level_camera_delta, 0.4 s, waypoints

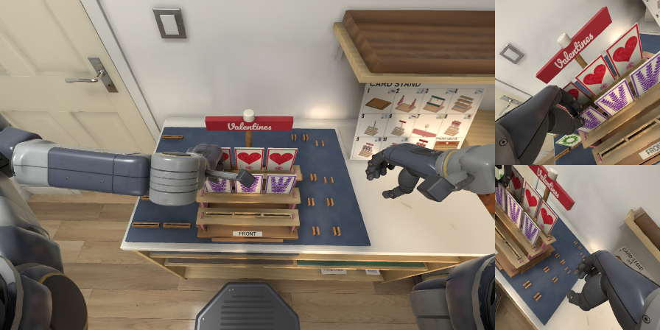R 291 401 235, 0 100 -1, -29 1 96, 32, tips 15 23 124, 21 70 126, 4 70 125, -12 71 122, -27 73 109. L -81 456 291, -1 100 8, -9 8 -99, 0, tips 15 -39 125, 24 -54 125, 7 -53 125, -10 -43 56, -22 -42 51. Base. Head 0 54. Camera 681, 0 81 58, 100 0 0

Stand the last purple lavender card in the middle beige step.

R500500500500500501501t500501500m500500500l500500500 L500501500500500500514t500507499i500494500m500492500r500502504l501502502 B500500500
